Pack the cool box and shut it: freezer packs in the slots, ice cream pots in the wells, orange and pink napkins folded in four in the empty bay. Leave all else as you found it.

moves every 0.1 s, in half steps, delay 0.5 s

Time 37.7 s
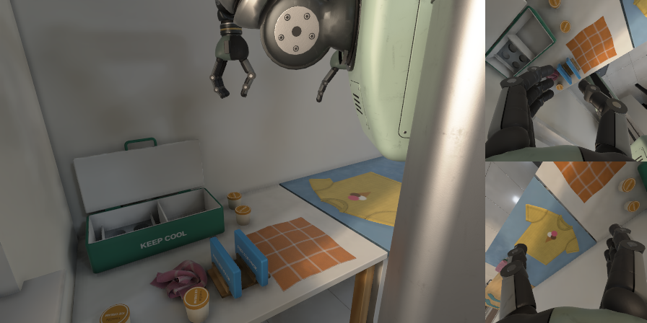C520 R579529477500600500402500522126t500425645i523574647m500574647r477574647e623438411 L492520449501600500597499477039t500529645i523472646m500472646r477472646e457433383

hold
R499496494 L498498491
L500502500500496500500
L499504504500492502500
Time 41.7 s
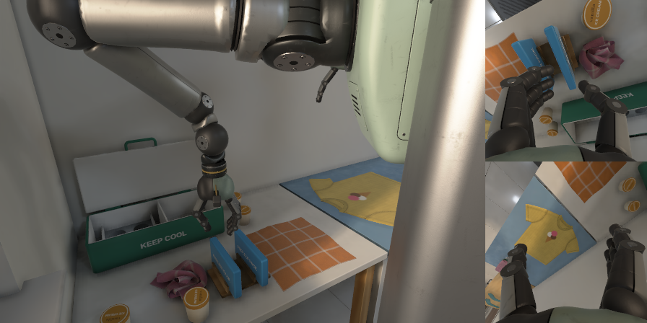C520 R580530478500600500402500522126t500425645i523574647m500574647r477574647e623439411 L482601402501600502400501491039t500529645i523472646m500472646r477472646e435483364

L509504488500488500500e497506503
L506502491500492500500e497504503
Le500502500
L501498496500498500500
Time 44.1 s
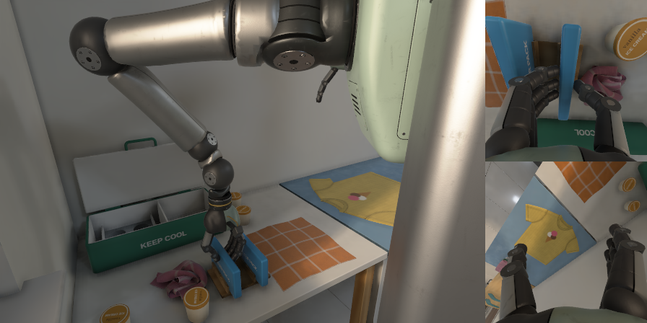C520 R580530478500600500402500522126t500425645i523574647m500574647r477574647e623439411 L483622402500600500411500453020t500520645i523482646m500482646r477482646e436493383

L502432498i500511497
L502404498t500483493
L493392503
L474398507
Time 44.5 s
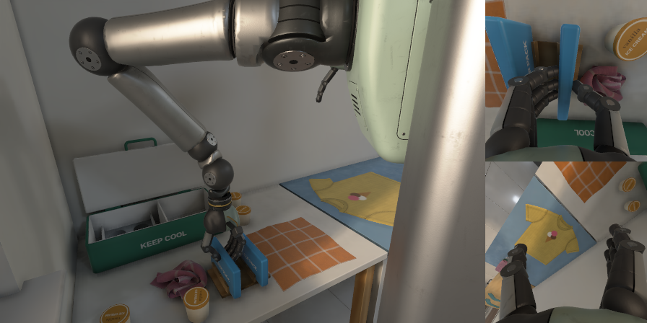C520 R580530478500600500402500522126t500425645i523574647m500574647r477574647e623439411 L483622402500600500411500453017t500516643i523482646m500482646r477482646e436493383

L450422514500500502500
L423450524501500504500
L403476530503500505500
L397492533503500505500
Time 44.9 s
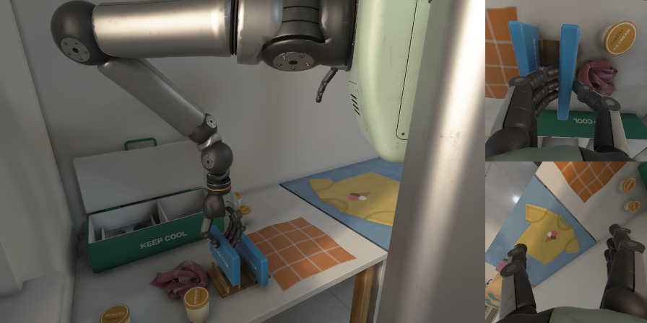C520 R580530478500600500402500522126t500425645i523574647m500574647r477574647e623439411 L483609402500600500411500454016t500517643i523482646m500482646r477482646e435486372

L399498532503500505500e503498488
L399498532503500505500e501502496
L400498530503500505500e499504504
L398498529503500505500e497506514
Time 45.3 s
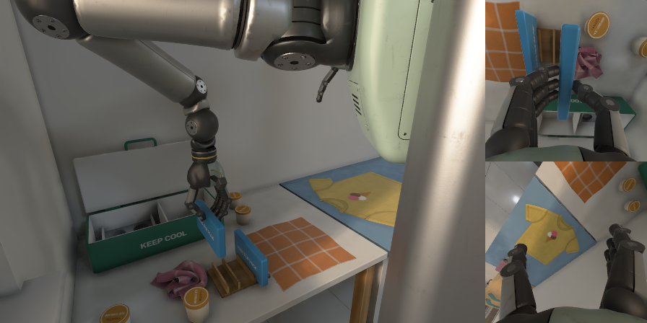C520 R580530478500600500402500522126t500425645i523574647m500574647r477574647e623439411 L472592406499600500411499454016t500517644i523483646m500483646r477483646e436478356

L399498532505500505500e496508518
L397498531505500505500e495506522
L400498530503500505500e494512529
L400496530503500507500
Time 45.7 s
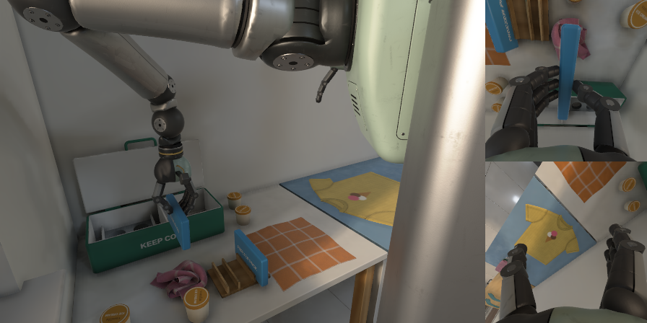C520 R580530478500600500402500522126t500425645i523574647m500574647r477574647e623439411 L449591413496600502411498454016t500517644i523483646m500483646r477483646e437477353

L399496532
L400496530503500505500
L401496532505500505500
L403496530503500507500
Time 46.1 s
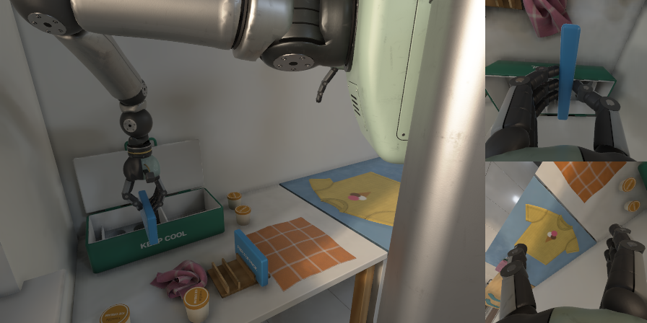C520 R580530478500600500402500522126t500425645i523574647m500574647r477574647e623439411 L426592421494600505411497454016t500517644i523483646m500483646r477483646e436478356

L415496525503500507500
L439494518
L463494509
L487494501
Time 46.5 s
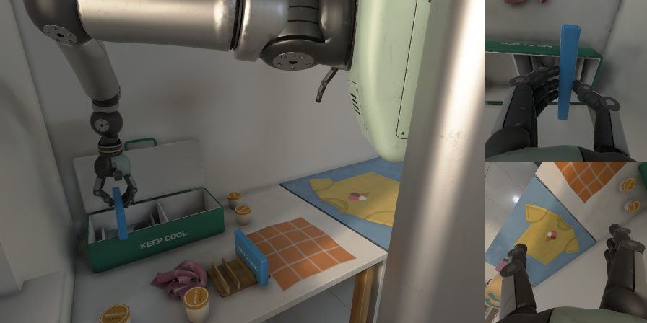C520 R580530478500600500402500522126t500425645i523574647m500574647r477574647e623439411 L403592428491599507412495454016t500517644i523483646m500483646r477483646e435480365

hold
L503494497502500502500
L503496497
hold
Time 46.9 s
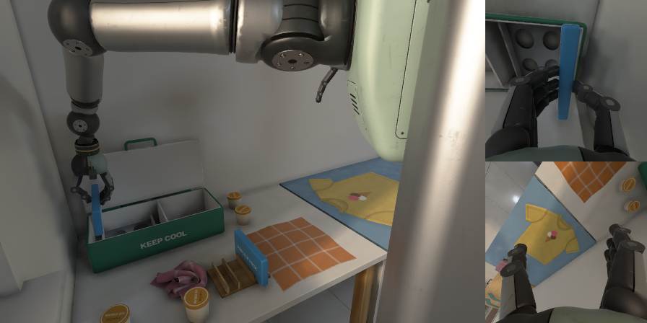C520 R580530478500600500402500522126t500425645i523574647m500574647r477574647e623439411 L385592434488599508412493454016t500517644i523483646m500483646r477483646e435484376

hold
hold
hold
hold
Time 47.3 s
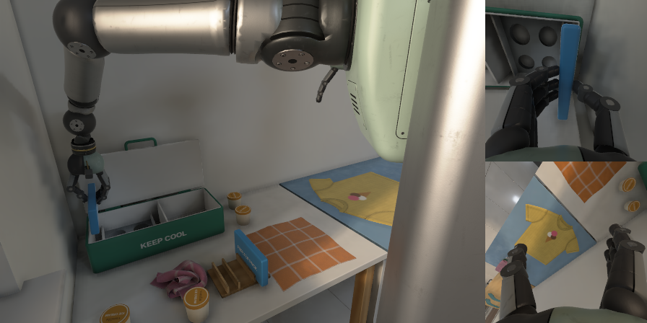C520 R580530478500600500402500522126t500425645i523574647m500574647r477574647e624438411 L383592435487599509412493454016t500517644i523483646m500483646r477483646e435485377

hold
L504494499
hold
hold
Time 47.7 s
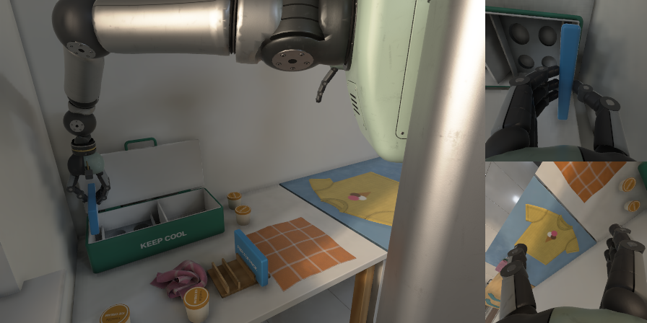C520 R580530478500600500402500522126t500425645i523574647m500574647r477574647e623439411 L383592435487599509412493454016t500517644i523483646m500483646r477483646e435485377

hold
L503502503
L502510509
L503518505
L503522497
L504518491
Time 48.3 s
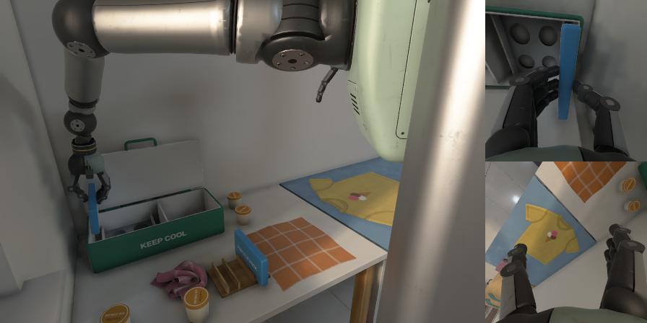C520 R580530478500600500402500522126t500425645i523574647m500574647r477574647e623439411 L383592435487599509412493454016t500517644i523483646m500483646r477483646e435485377

L504514489500500500500
L502514492497500497500
L498516500491500496500
L492516507489500496500
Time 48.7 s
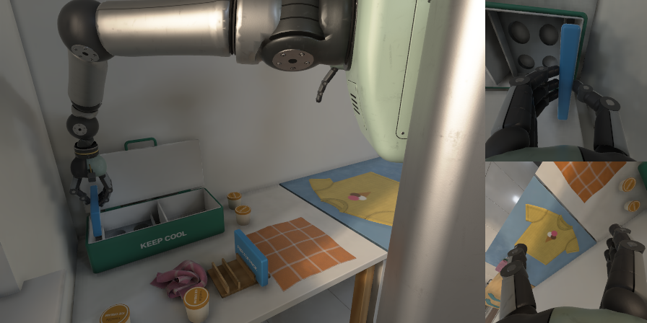C520 R580530478500600500402500522126t500425645i523574647m500574647r477574647e623439411 L383596437487599509412493454016t500517644i523483646m500483646r477483646e435486379

L490518508491500496500
L489520504491500496500
L489520502491500496500
L492524500495500495500
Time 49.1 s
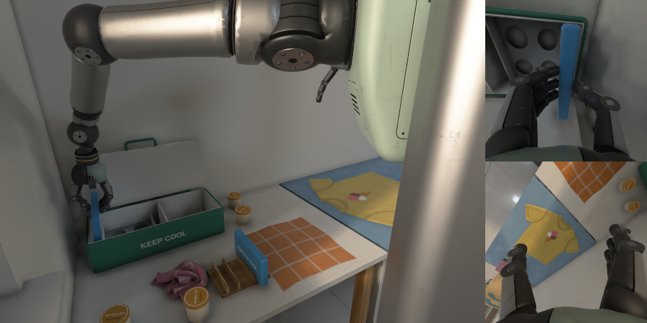C520 R580530478500600500402500522126t500425645i523574647m500574647r477574647e623438411 L383600435489599507412493454016t500517644i523483646m500483646r477483646e436488382

L498528498501500496500
L500530498503500497500
L500526498503500497500
L502514500t500484493i500511496e512524513
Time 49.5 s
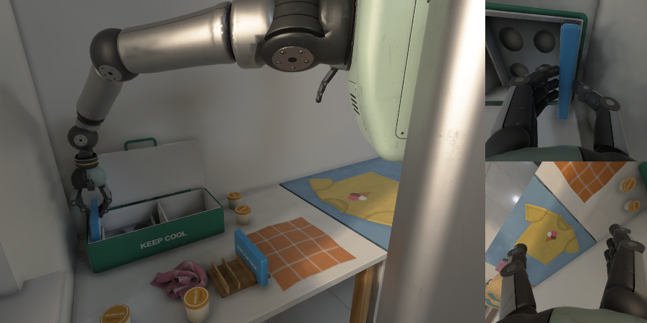C520 R580530478500600500402500522126t500425645i523574647m500574647r477574647e623439411 L381606437493600498411493454016t500517644i523483646m500483646r477482646e439496394

hold
hold
hold
hold
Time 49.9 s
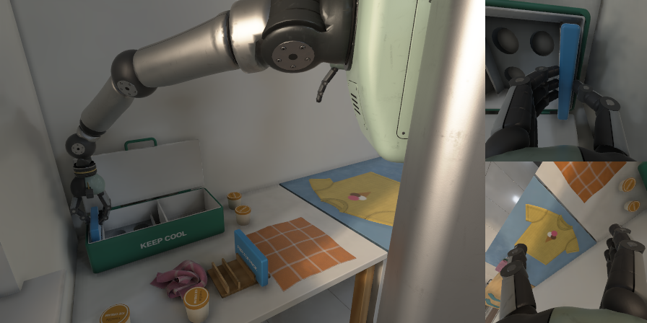C520 R580530478500600500402500522126t500425645i523574647m500574647r477574647e623438411 L380613437497600497411496454016t500517644i523483646m500483646r477483646e443505403

L505496497
hold
L502494498500500500500
hold
hold
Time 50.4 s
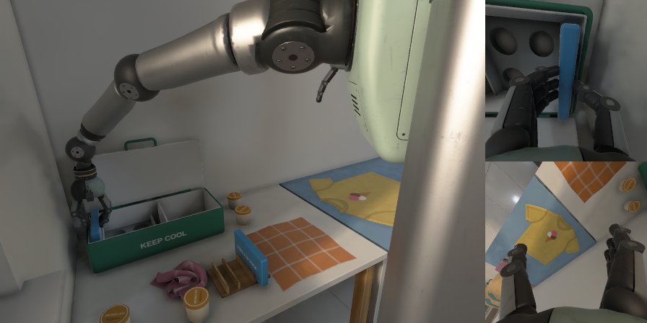C520 R580530478500600500402500522126t500425645i523574647m500574647r477574647e623439411 L380614436497600498411497454016t500517644i523483646m500483646r477483646e444507404

hold
L505494497
hold
hold
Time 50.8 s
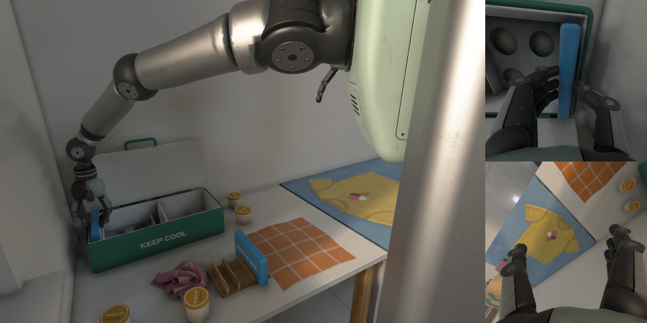C520 R580530478500600500402500522126t500425645i523574647m500574647r477574647e623439411 L380615437497600498411497454016t500517644i523483646m500483646r477483646e444507403

hold
L503496497t500490497i500507498m500506498r500506498
L502496498t500498500i500501500m500501500r500501500
L504494501502500500500t500501500i500499500m500499500r500499500
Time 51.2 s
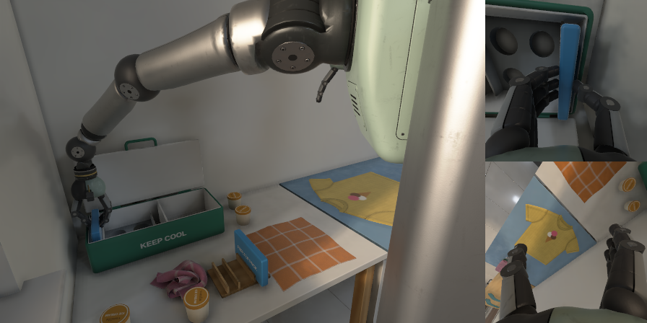C520 R580530478500600500402500522126t500425645i523574647m500574647r477574647e623439411 L380614437497600498411497454016t500517644i523483646m500483646r477483646e444507404

L504494501
Lt500500499i500499500m500499500r500499500
Lt500501500i500498500m500498500r500498500
Lt500504500i500496500m500496500r500496500
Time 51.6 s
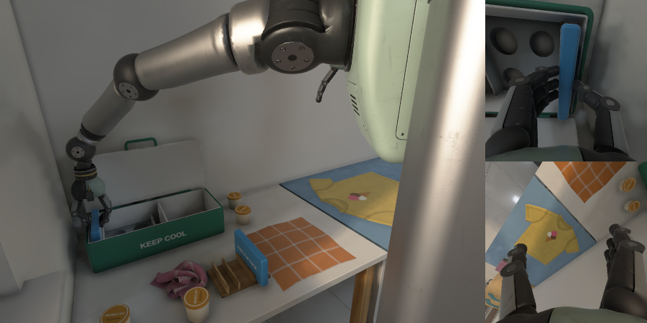C520 R580530478500600500402500522126t500425645i523574647m500574647r477574647e623439411 L380614437497600498411497454017t500517644i523483646m500483646r477483646e444507403

Lt500505501
hold
hold
hold
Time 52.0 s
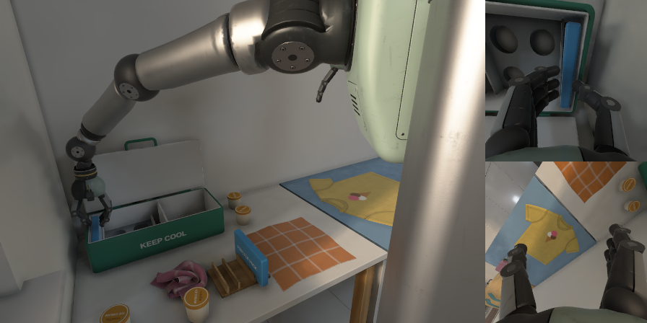C520 R580530478500600500402500522126t500425645i523574647m500574647r477574647e623439411 L380614437497600498411497454019t500518644i523482647m500482647r477482646e444507404

Lt500501500
L505494497
Lt500501500
L503490495
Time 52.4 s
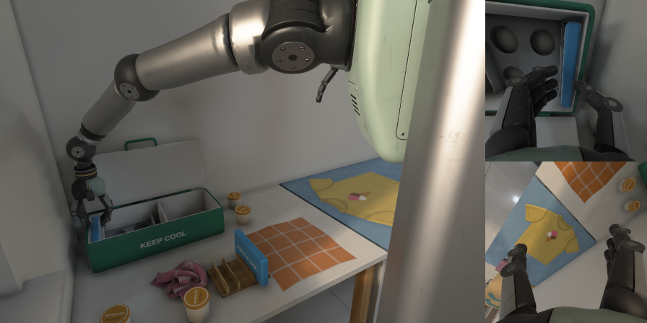C520 R580530478500600500402500522126t500425645i523574647m500574647r477574647e623439411 L380614437497600498411497454026t500522645i523478647m500478647r477478647e444507404

L505478495
L514464493t500503500i500497500m500497500r500497500
L534450487500500498500t500506500i500494500m500494500r500494500
L558450480
L581470474
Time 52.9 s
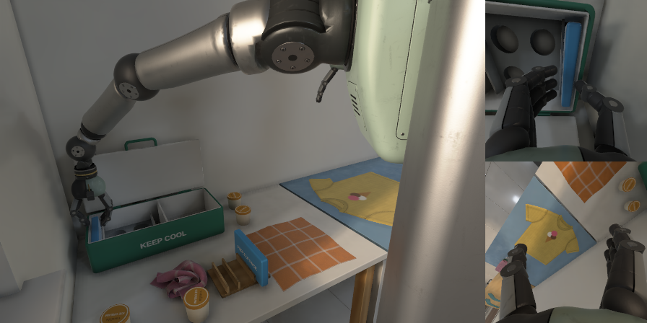C520 R580530478500600500402500522126t500425645i523574647m500574647r477574647e623439411 L380614438497600498411497454028t500524645i523478647m500478647r477478647e444507403

L598492472500502500500
L604500473500502498500
L608502472501502496500
L609502470e496484452
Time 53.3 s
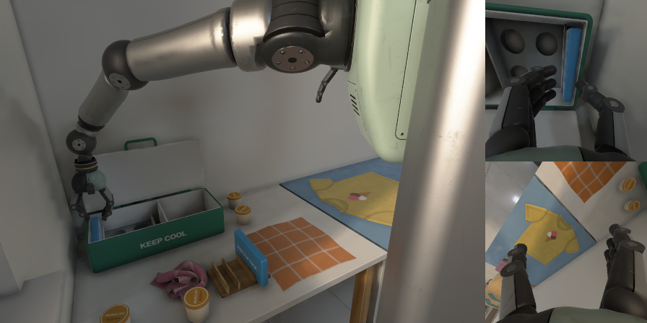C520 R580530478500600500402500522126t500425645i523574647m500574647r477574647e623439411 L383607437498600498411497454033t500526645i523475647m500475647r477475647e440498397

L609502468500502498500e498490461
L609500470e499492467
L607500468500502498500
L607500470500502498500
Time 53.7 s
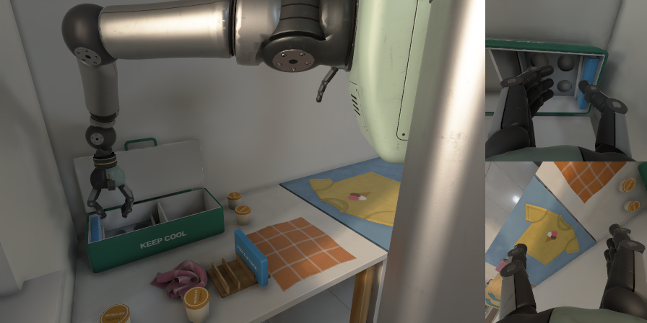C520 R580530478500600500402500522126t500425645i523574647m500574647r477574647e623439411 L402604431497600499411497455040t500530645i523472647m500472647r477472647e435487380

L607500470
L604500471500502498500
L604500471e500506502
L607500470500502498500e499512512
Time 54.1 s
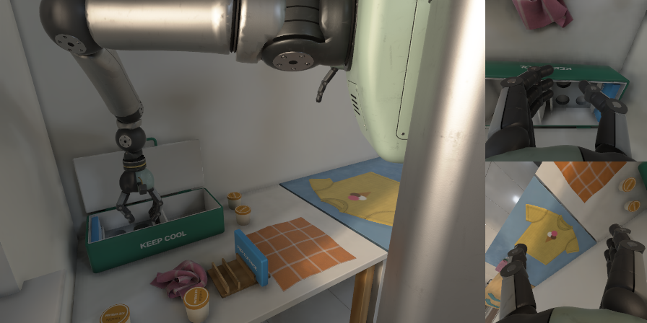C520 R580530478500600500402500522126t500425645i523574647m500574647r477574647e623439411 L425604425498600499410498456040t500530645i523472647m500472647r477472647e435483369

L607500470e499514524
L604500471500502498500e499518533
L606500472
L605500469
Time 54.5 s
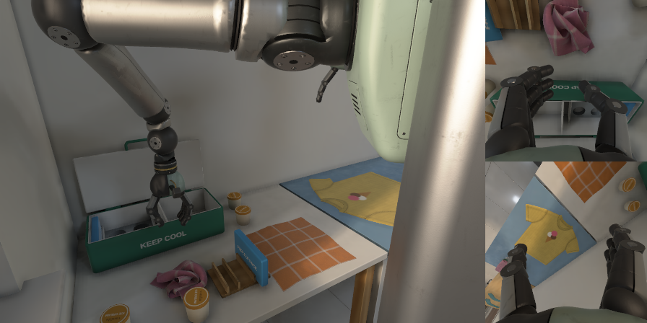C520 R580530478500600500402500522126t500425645i523574647m500574647r477574647e623439411 L448605419498600499410498457040t500530645i523472647m500472647r477472647e435482367

L605500469500502500500
L602502471
L596500473500502498500
L576500477
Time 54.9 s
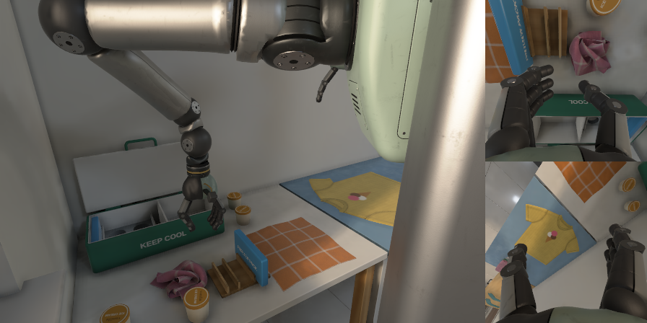C520 R580530478500600500402500522126t500425645i523574647m500574647r477574647e623439411 L472605413499600500409499458040t500530645i523472647m500472647r477472647e435484371

L550500484
L524500491
hold
hold
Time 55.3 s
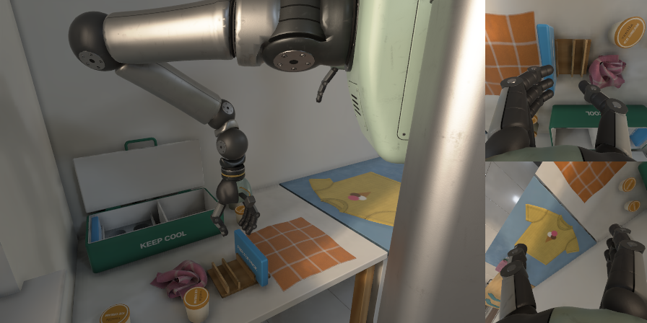C520 R580530478500600500402500522126t500425645i523574647m500574647r477574647e623439411 L494606407499600500409499459040t500530645i523472647m500472647r477472647e436492386

L500498498
hold
hold
hold
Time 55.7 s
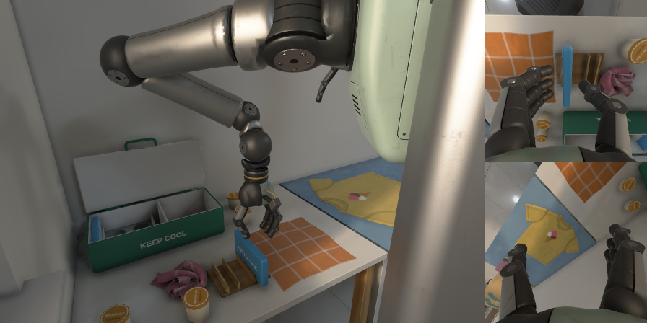C520 R580530478500600500402500522126t500425645i523574647m500574647r477574647e623439411 L506606404500600500408500460040t500530645i523472647m500472647r477472647e440499398

hold
hold
hold
L501498496
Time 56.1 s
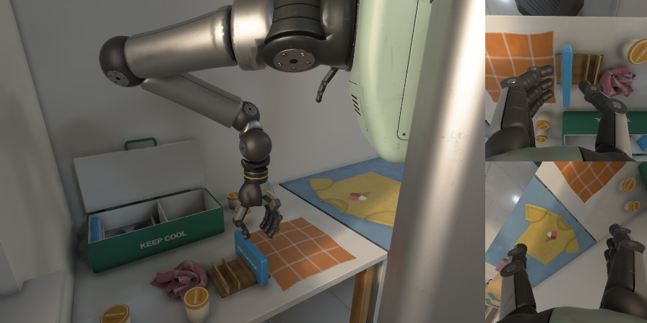C520 R580530478500600500402500522126t500425645i523574647m500574647r477574647e623439411 L506606403500600500408500460040t500530645i523472647m500472647r477472647e440499398

L499498496
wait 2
L502502498
L496510507500498500500
L488522518500496500500
